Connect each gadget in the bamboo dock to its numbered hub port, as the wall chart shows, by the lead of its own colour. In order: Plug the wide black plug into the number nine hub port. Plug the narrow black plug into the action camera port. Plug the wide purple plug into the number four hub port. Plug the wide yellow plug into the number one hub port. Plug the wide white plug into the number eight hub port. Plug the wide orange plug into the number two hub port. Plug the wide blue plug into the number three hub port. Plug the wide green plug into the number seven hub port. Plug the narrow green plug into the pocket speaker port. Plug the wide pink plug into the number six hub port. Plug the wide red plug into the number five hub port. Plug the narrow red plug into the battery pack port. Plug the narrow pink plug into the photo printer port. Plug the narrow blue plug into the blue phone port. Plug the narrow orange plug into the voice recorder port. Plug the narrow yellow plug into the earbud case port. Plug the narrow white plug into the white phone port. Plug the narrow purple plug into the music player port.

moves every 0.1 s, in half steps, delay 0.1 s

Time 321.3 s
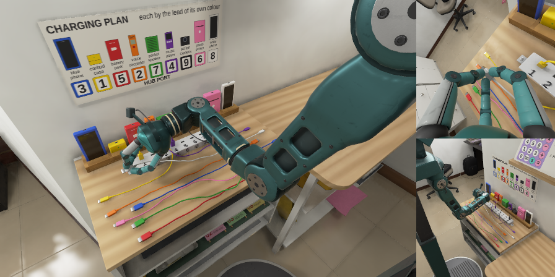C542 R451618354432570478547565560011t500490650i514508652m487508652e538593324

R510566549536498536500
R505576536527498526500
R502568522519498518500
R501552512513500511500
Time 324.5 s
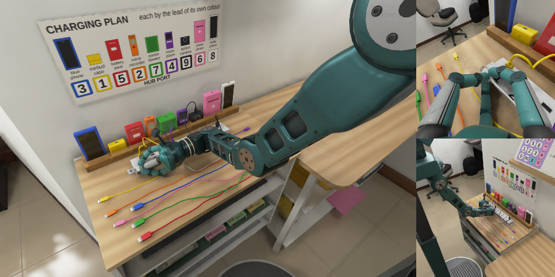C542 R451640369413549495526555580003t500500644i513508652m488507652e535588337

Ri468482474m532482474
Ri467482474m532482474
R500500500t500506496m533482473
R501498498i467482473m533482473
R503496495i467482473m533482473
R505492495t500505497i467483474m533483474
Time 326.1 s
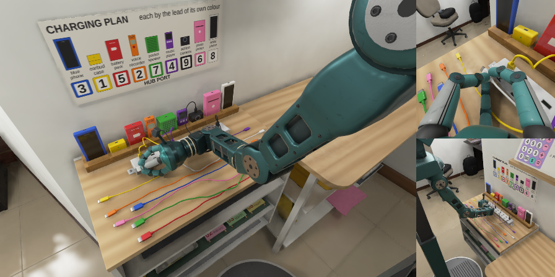C542 R452638367413549495526555580003t500500644i513507652m488507652e537590333

R502496500502500500500i466484473m534484473
R506482499508496498500i465484473m534484473
R514466498515494494500i465485473m535484472
R528448503525492492500i465485473m535484472
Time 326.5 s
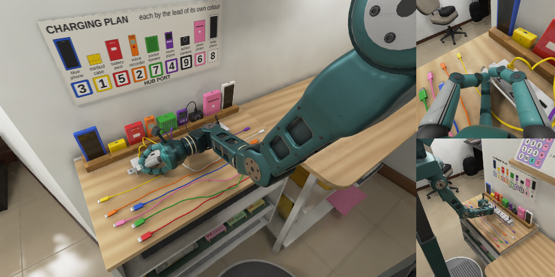C542 R453636367414550496526551582003t500500644i513507652m488507652e538590332

R542442512534490489500i465485473m535485472
R561444530544494487500t500503498i465485473m534485472
R577450544553498482500i465485472m535485472
R586462554555500480500i465485473m535485472
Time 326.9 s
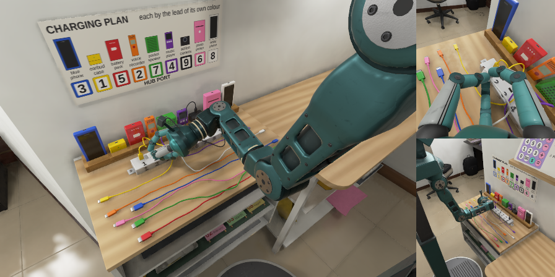C542 R464624372419558508525523594003t500500644i513507652m488507651e543593325

R590476560555500480500t500503499i465485473m535485472
R591488564556500477500i465485473m535485472
R592496567555500474500t500502499i465485472m535485472
R590502568552496470500i465485472m535485472
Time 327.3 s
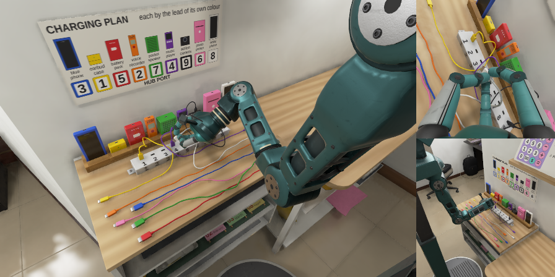C542 R484619385429562533525478594003t500500645i513507652m488507652e548594322

R583510566549492467500i465485472m535485472
R576516563544488464500i465486473m535485472
R567522561539482459500t500502500i465486473m535485472
R552526557534478454500i465486473m535485472
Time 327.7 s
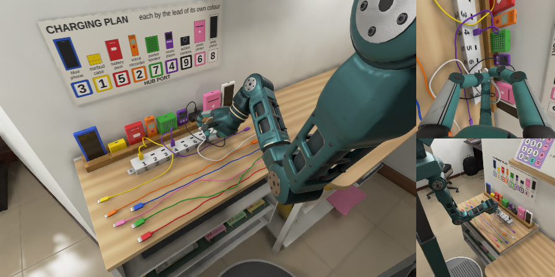C542 R505623401443564552504440580003t500500645i513507652m488507652e550594324

R536528553527474454500t500501500i465486473m535485472
R516528547517472454500t500510493i467481474m532481474
R498526542508476459500
R487522536502482467500
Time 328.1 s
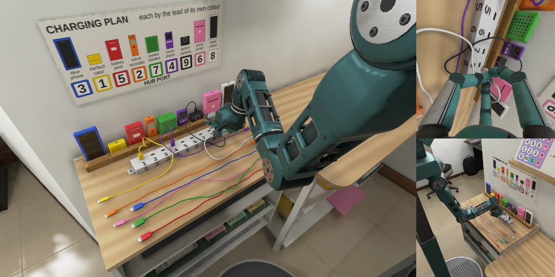C542 R510629412455573551469433568003t500500644i513507652m488507652e546591332

R483518531497486474500
R487512522497492482500
R493506512498498490500
R497502505
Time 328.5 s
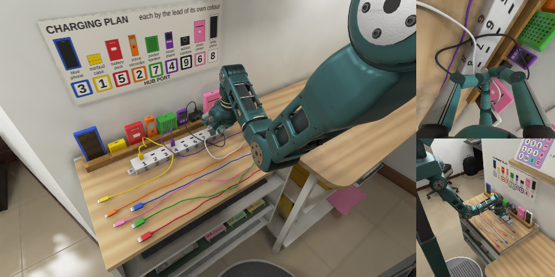C542 R507632417462580547455440566004t500501644i513507652m488507652e542588339

R499500502500500498500
R500500500
hold
hold
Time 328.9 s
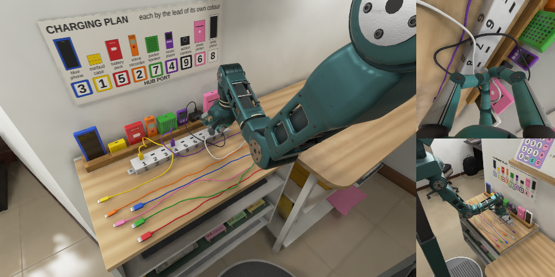C542 R507632417463580547455440566004t500501644i513507652m488507652e541588340

hold
hold
R500506500
R500510500
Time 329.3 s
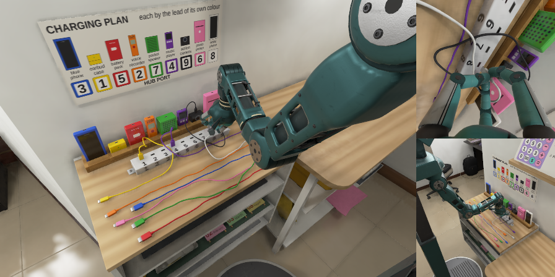C542 R507632417463580547455440566004t500501644i513507652m488507652e541588340

R500512500
R500510500
R500508498
R500506498
